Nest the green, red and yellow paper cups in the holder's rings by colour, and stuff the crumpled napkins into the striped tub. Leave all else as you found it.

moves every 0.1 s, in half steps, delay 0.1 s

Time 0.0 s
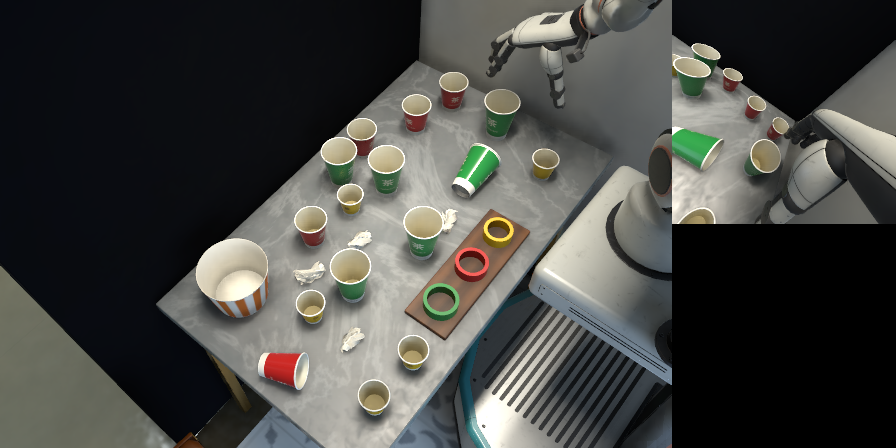C556 R587748504500600499425501567136t521485675i530648677m506649678r482650673l460647646e618601424

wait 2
Ri501500500m501500500r500485502l500497502
Ri503500500m502500500r501441491l502469509
Ri503500500m503500500r502416458l509424494
Rr503430424l510414454
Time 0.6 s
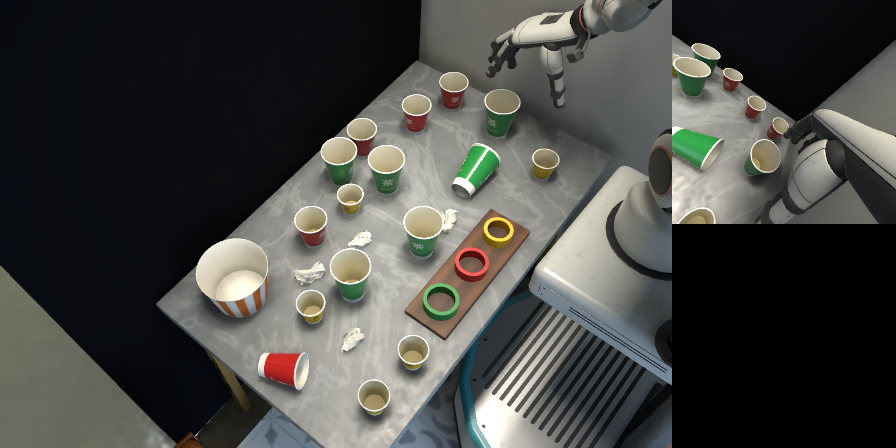C556 R587748504500600499425501567136t521485675i532648677m508649678r483588661l464609655e618601424

Rr502468435l506445436
R500498500r501494470l501486451
Ri501500500r501500496l500501478
Rr501500497l501500495
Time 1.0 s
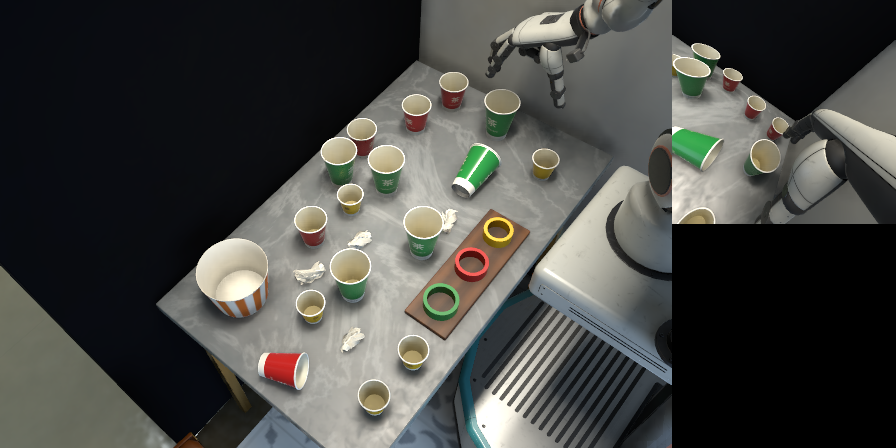C556 R587748504500600499425501567136t521484675i533648677m509649678r485556599l469555589e618601424

R492486494500502500500r501500497l501500497
R478466489500504500500i500499501r500501495l501501497
R462444482500506500500t500506501i500491501m500494500
R448426475500508500500t500511502i500486501m500488500
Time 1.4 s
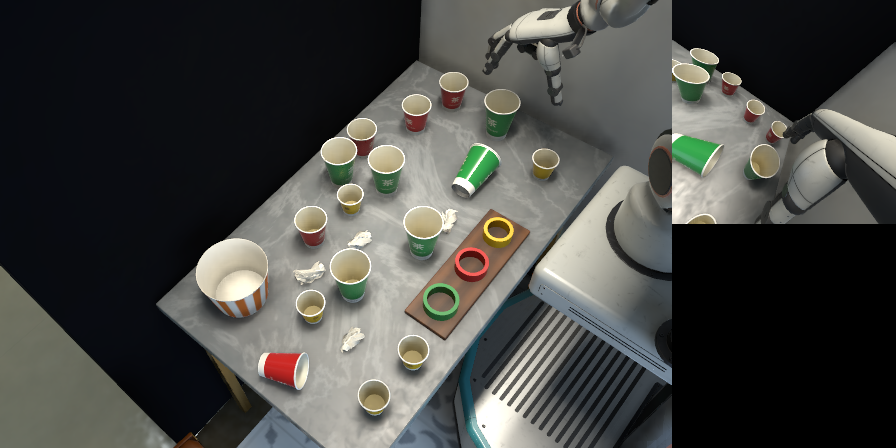C556 R582742503500600499427501569136t521486676i534645678m509648678r486557594l470555585e617599417

R440420471500510500500t500512501i500488500m500488500
R440422471501510502500t500513500i500490499m500488500
R442428473500508503500t500510500i500490500m500488500
R442434473498508501500t500510500i500495500m500489500
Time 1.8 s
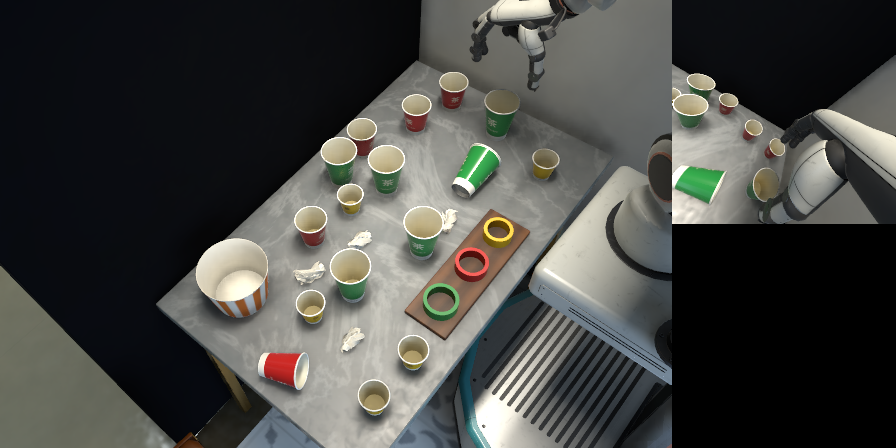C556 R570725497500600500432500574106t522502677i534628678m509631678r486557594l470555585e618596399

R440438474498508501500t500505500i500496500m500495500
R442440473498508501500t500504500m500497500
R442440473498508501500t500504500i500496500m500497500r500500499l500500499
R437436471498508501500t500501500i500499500m500499500r499500500l500500501
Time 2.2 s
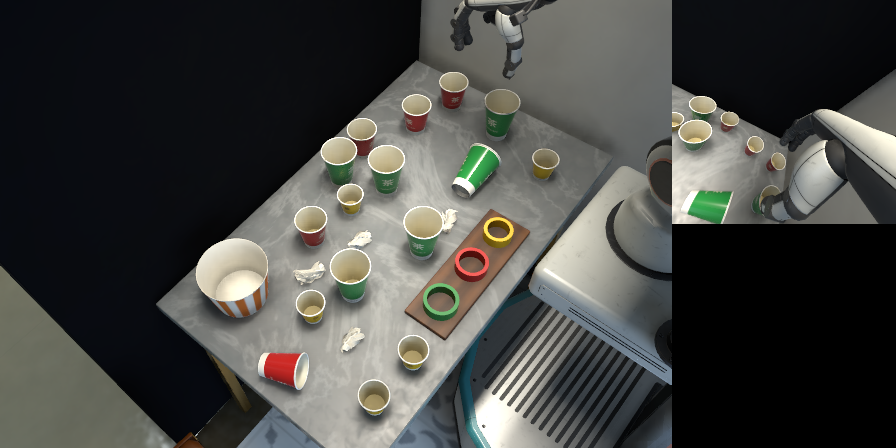C556 R557712491501600500437500578095t522509677i534624678m509624678r486557593l470555584e622596389

R433434469498510501500r500500501l500500501
R431430469498510501500i500501500r500500501
R431430466498510501500i500501500
R429430468498510501500l500500499
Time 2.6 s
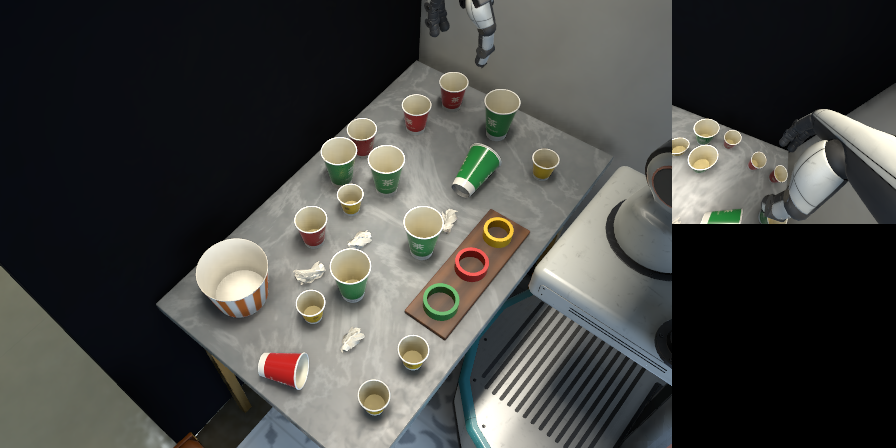C556 R542697485501600501443500582094t522509677i534624678m509624678r486557594l470555585e627596385

R429430468498510501500
R429432468498508501500
R428432466498508501500
R433448469498508501500l501500500
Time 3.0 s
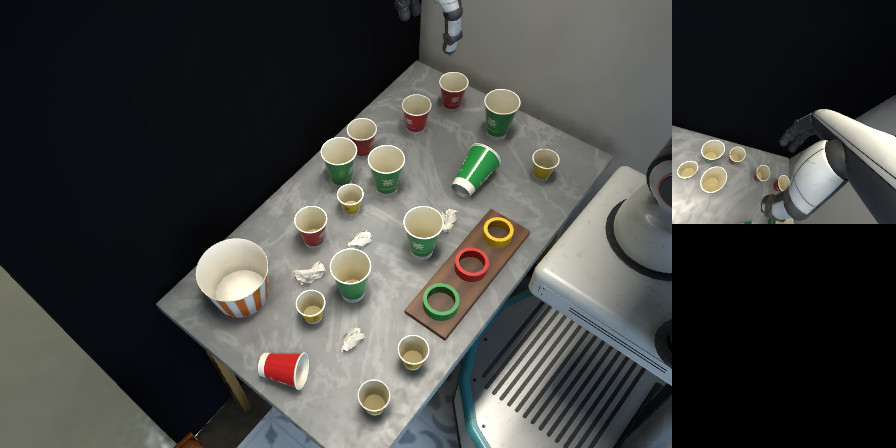C556 R526682478501600501450500586094t522509677i534624678m509624678r486557594l469555584e627596388

R443478475498508501500
R463500484498506501500
R485502494
hold
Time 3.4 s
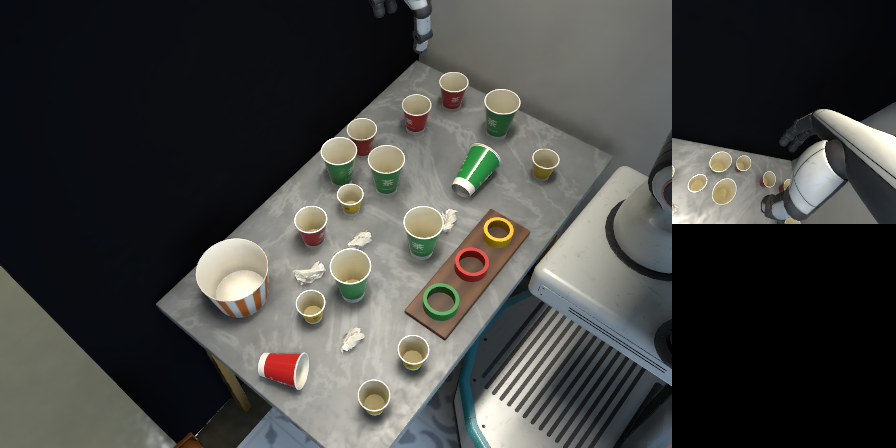C556 R518679474501600501454500589094t522509677i534624678m509624678r486557594l470556584e623596391

hold
R503500500
hold
hold
R504498499
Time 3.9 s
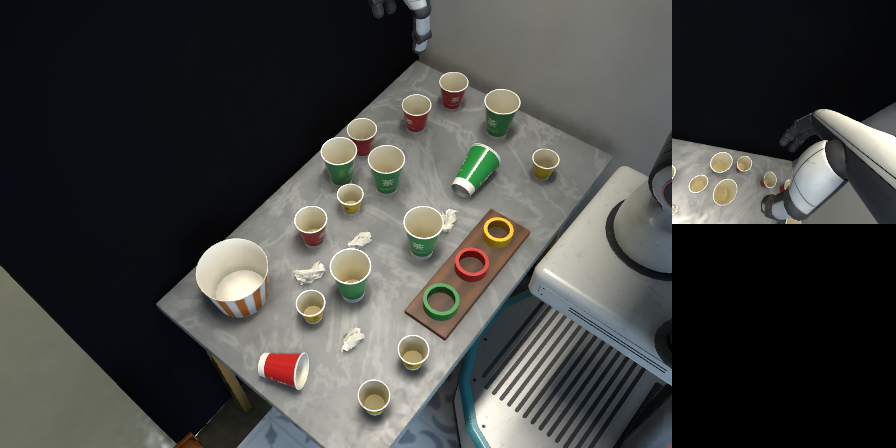C556 R518679474500600500453500589094t522509677i534624678m509624678r486557594l470556584e623596391

hold
hold
hold
B497502500
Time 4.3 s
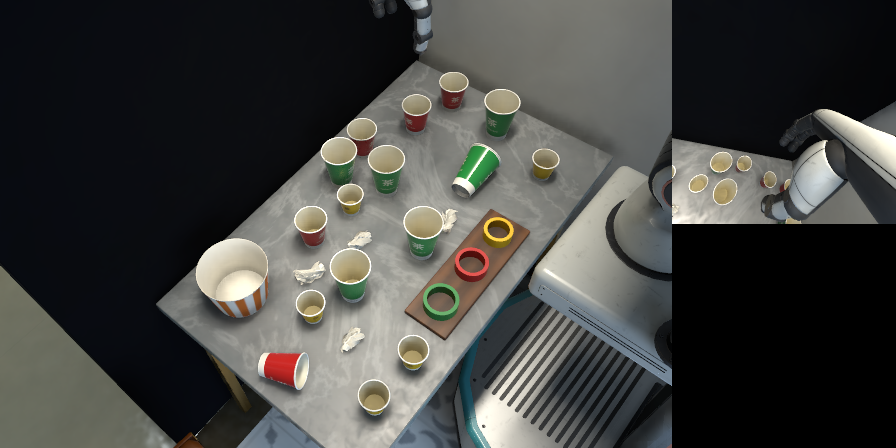C556 R518679474500600500453500589094t522509677i534624678m509624678r486557594l470556584e624596391

B489508500
B478517500
B467525500
B459531499
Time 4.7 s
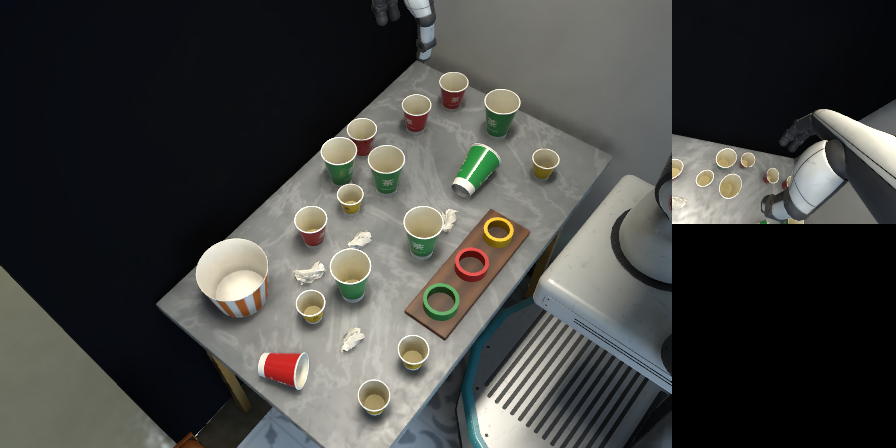C556 R520679464500600500453500588094t522509677i534624678m509624678r486557594l470556584e626596381

B454534499
R500500500 B452536500
B453535500
B459531500
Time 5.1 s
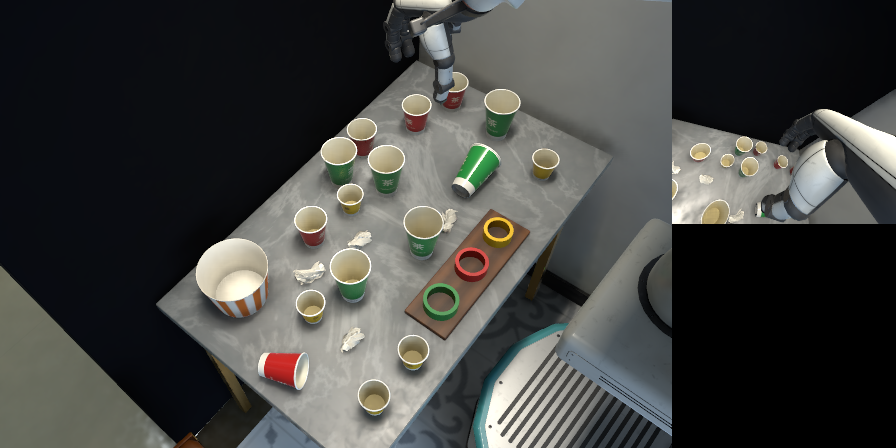C556 R525679438500600500454500589094t522509677i534624678m509624678r486557594l470556584e630596356

B466525500
B475519500
B487510500
hold
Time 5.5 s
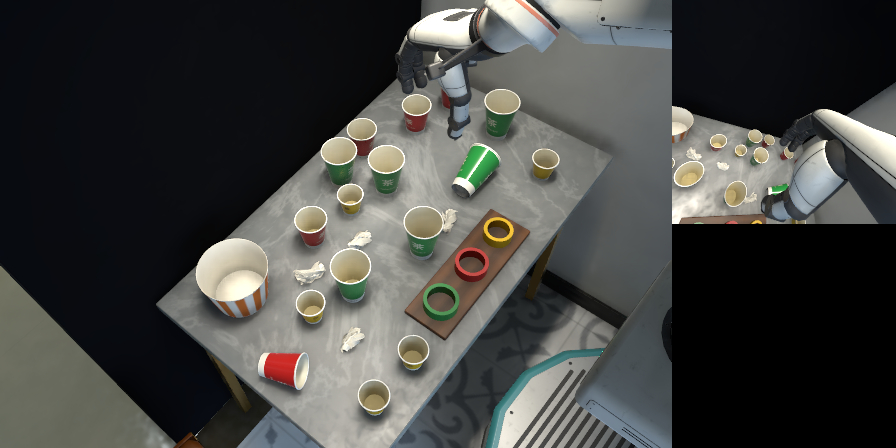C556 R528679424500600501454499589094t522509677i534624678m509624678r486557594l470556584e633596342

hold
hold
hold
hold
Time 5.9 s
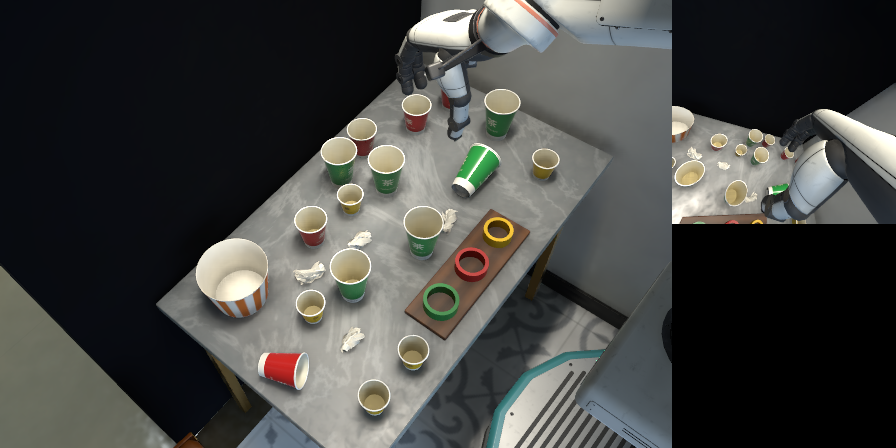C556 R528679425500600500454500589094t522509677i534624678m509624678r486557594l470556584e633596342

hold
hold
R503502500
R503508500e500508500
R500516500e500518500
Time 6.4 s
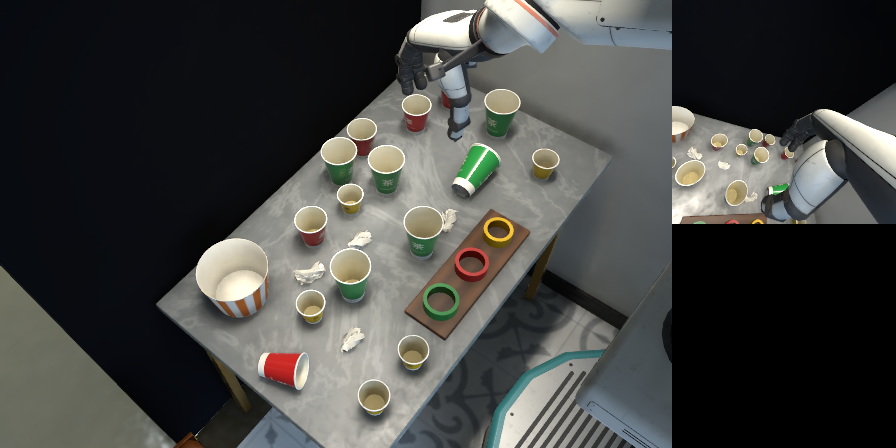C556 R528680425500600500454500589094t522509677i534624678m509624678r486557594l470556584e633596342

R500524500e500528500
R502534499e500536500
R503542500e500540500
R503548500e498542501
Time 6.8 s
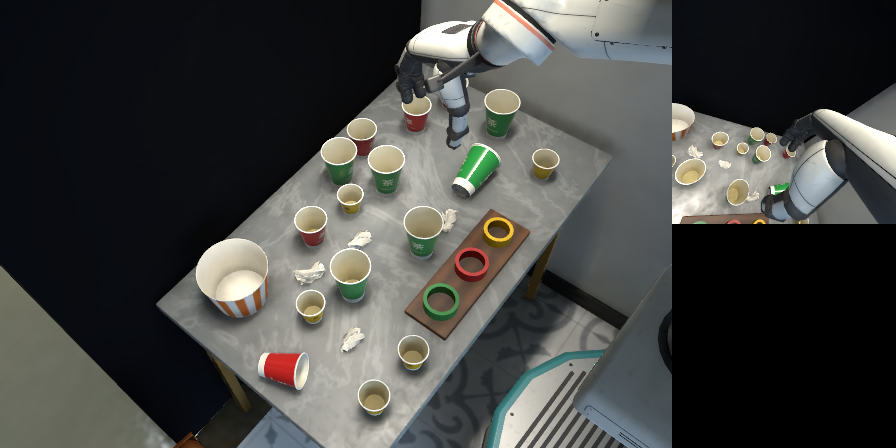C556 R528688425500600500454500589094t522509677i534624678m509624678r486557594l470556584e633604342

R503550500e498542501
R502546499e500542500
R500538500e500540500
R500538500e500540500
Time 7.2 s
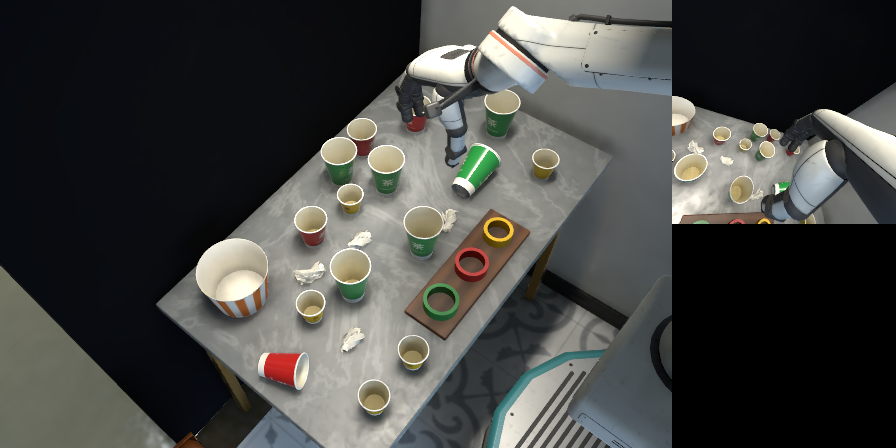C556 R528697425500600500454500589094t522509677i534624678m509624678r486557594l470556584e633613342

R501536502e500540500
R503538500e500542500
R503542500e500542500
R502540499e500542500
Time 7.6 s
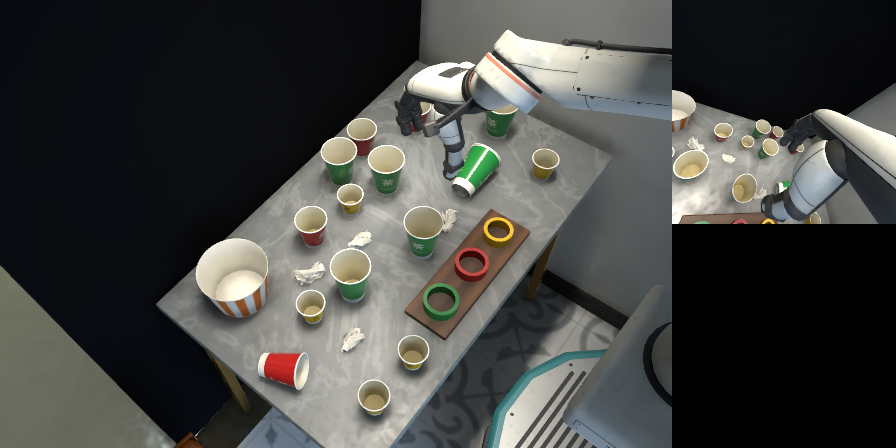C556 R528706425500600500454500589094t522509677i534624678m509624678r486557594l470556584e633622342

R500540500e500542500
R502540499e500542500
R503542500e500542500
R503538500e500542500
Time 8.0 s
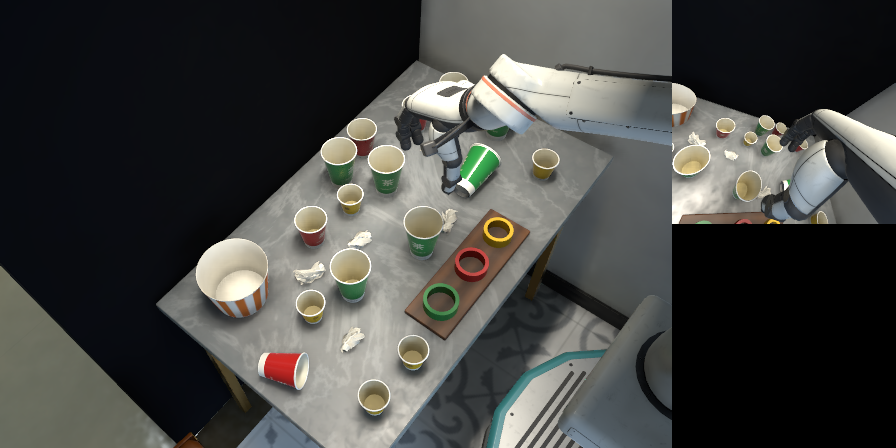C556 R528715425500600500454500589094t522509677i534624678m509624678r486557594l470556584e633631342

R501540502e500542500
R500540500e500542500
R502542499e500542500
R502540499e500542500
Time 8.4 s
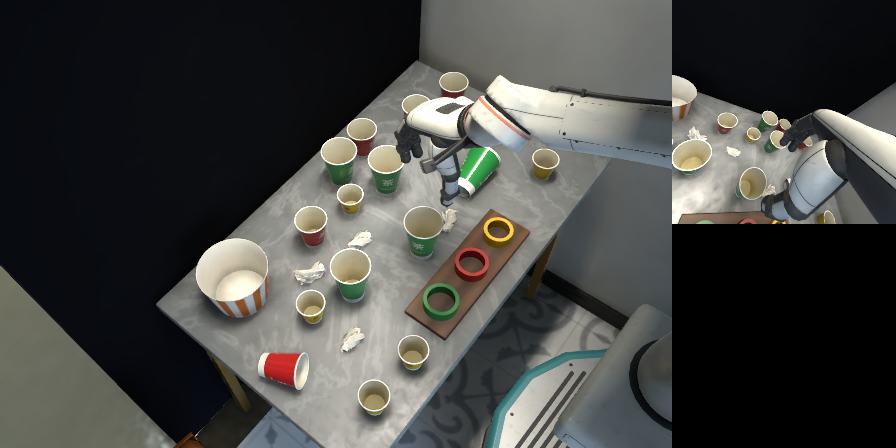C556 R528724425500600500454500589094t522509677i534624678m509624678r486557594l470556584e633640342

R501538502e500542500
R501538502e500542500
R503542500e500542500
R502542499e500542500
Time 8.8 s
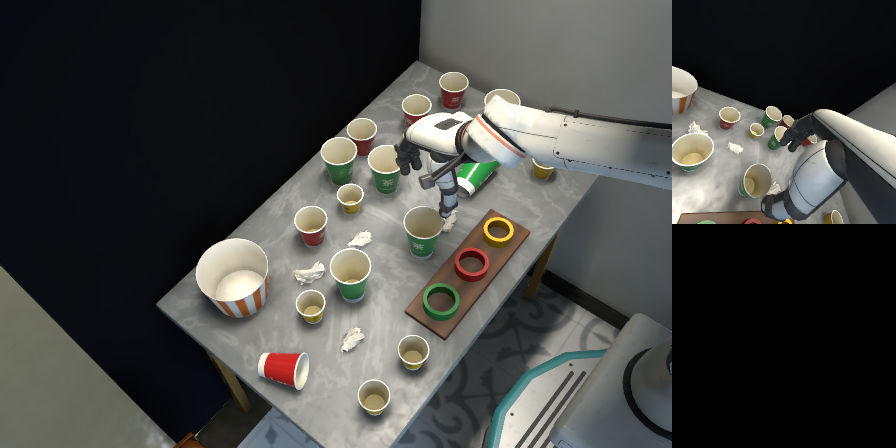C556 R528733425500600500454500589094t522509677i534624678m509624678r486557594l470556584e633649342

R502540499e500542500
R500536500e500542500
R501530502e502542499
R503522500e502536499
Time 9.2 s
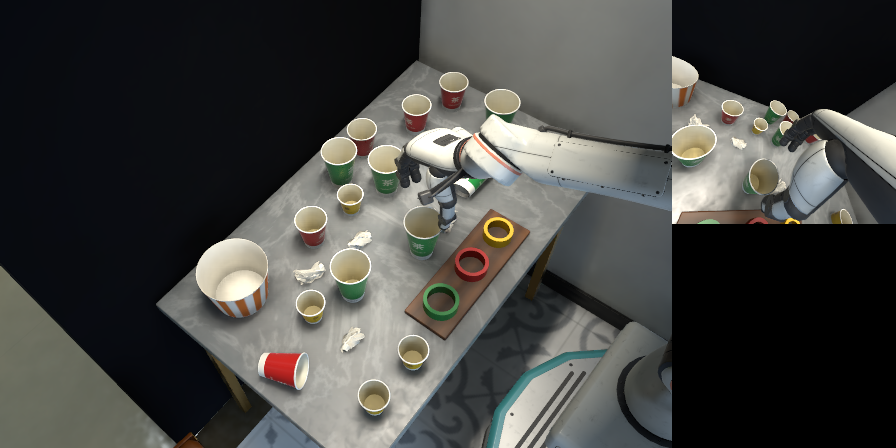C556 R528742425500600500454500589094t522509677i534624678m509624678r486557594l470556584e633658342

R502514499e502520499
hold
hold
hold
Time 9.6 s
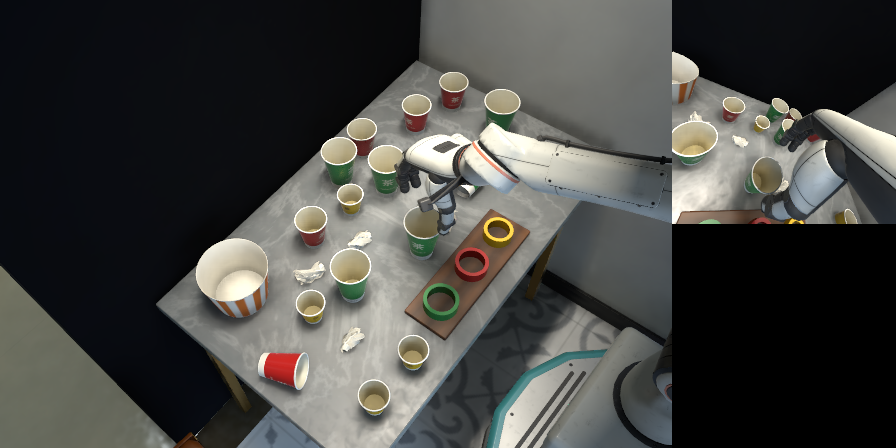C556 R528744425500600500454500589094t522509677i534624678m509624678r486557594l470556584e633660342

hold
R501504502
R499520506
R499536508
R499544508500502500500
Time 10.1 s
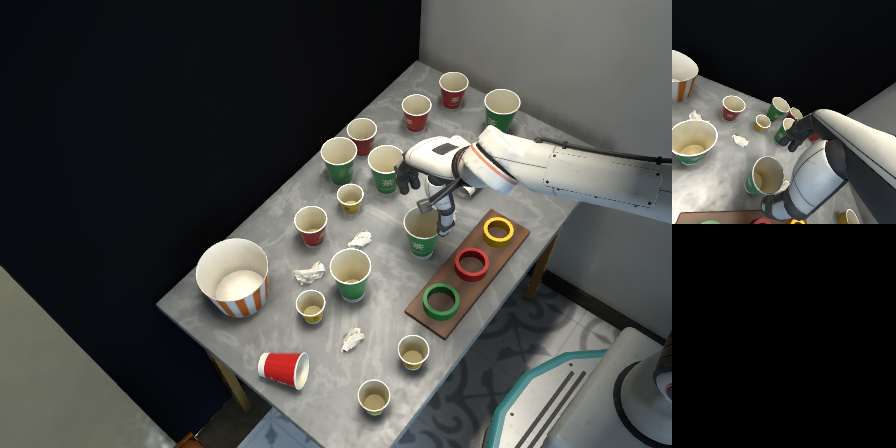C556 R527748426500600500454500589094t522509677i534624678m509624678r486557594l470556584e632660343

R501542507
R501526504
hold
hold
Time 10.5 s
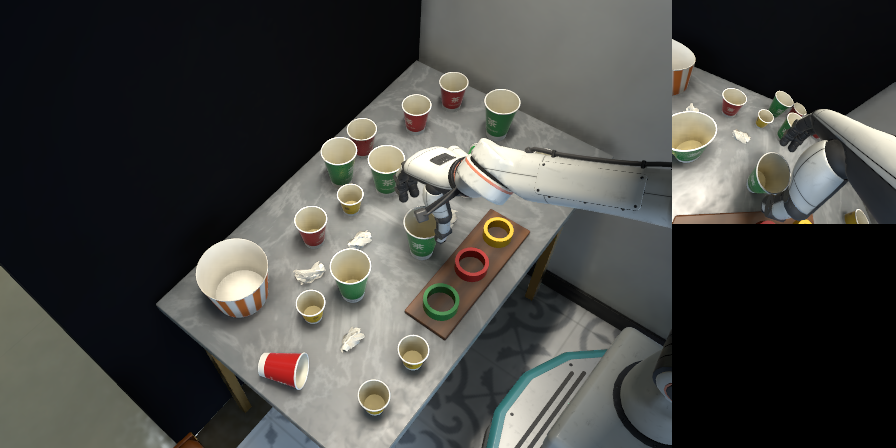C556 R527754427500600500454500589094t522509677i534624678m509624678r486557594l470556584e630660344

R502498499
R502502499
R500514500
R500528500t500502500i500497500m500497500
R502536499t500508500i500491500m500492500
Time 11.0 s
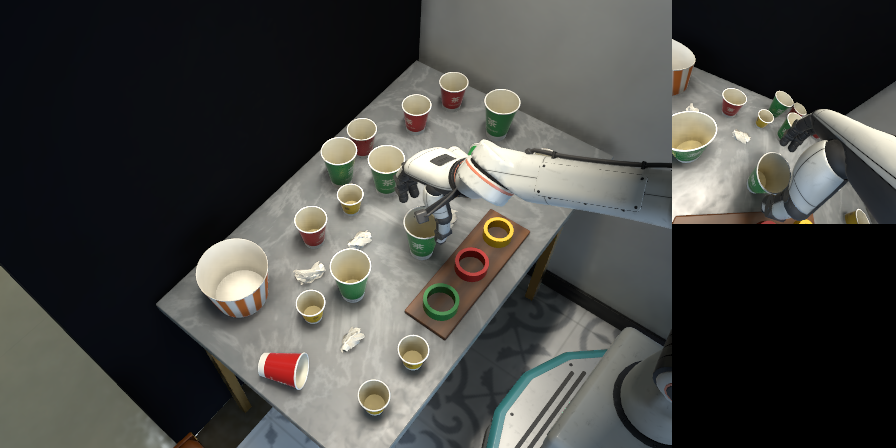C556 R527756427500600500454500589094t522509677i534624678m509624678r486557594l470556584e629660345

R503532500t500511500i500488500m500488500
R501518502t500511500i500488500m500488500
Rt500510500i500495500m500489500
R502500499498500501500t500508500i500495500m500495500
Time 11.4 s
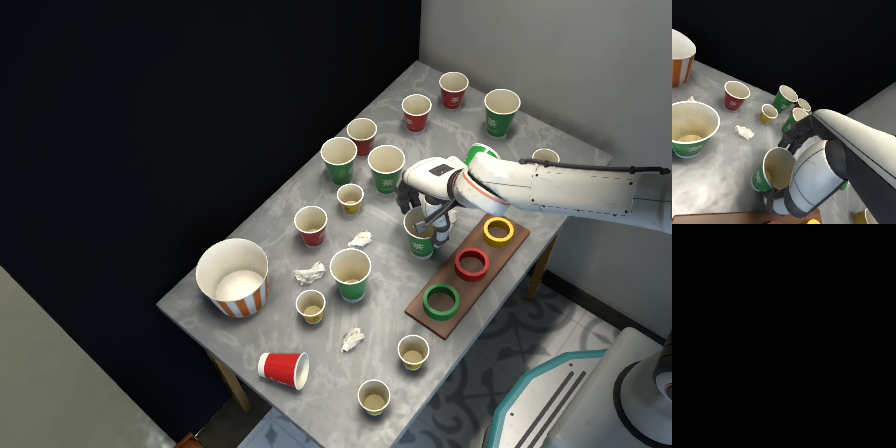C556 R527762427500600500454500589070t522520677i534611678m509611678r486557594l470556584e627660346

Rt500499500i500499500m501500500r500500499
Rt500499499m500500499r500500497l500500498
R503496497500502500500r500500496l500501497
R506478485500510500500t500503500i500498500m500497500
